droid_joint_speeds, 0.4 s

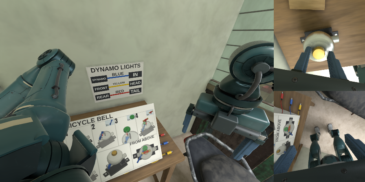R joints 106 15 -82 105 -72 97 -88, 352 6 337, 0 0 -100, 0 -100 0, 110. L joints 117 52 94 117 87 59 -134, -47 558 132, -1 0 -100, 56 -83 0, 38. Torso joints 487. Base. Camera 100 55 589, 68 53 -51, 62 -79 0

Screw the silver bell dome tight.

[0.00, 0.00, 0.00, 0.00, 0.00, 0.00, 0.00, 0.00, 0.01, -0.15, -0.25, 0.13, -0.12, 0.21, 0.00, 0.26, 0.000, 0.000, 0.000, 0.000]
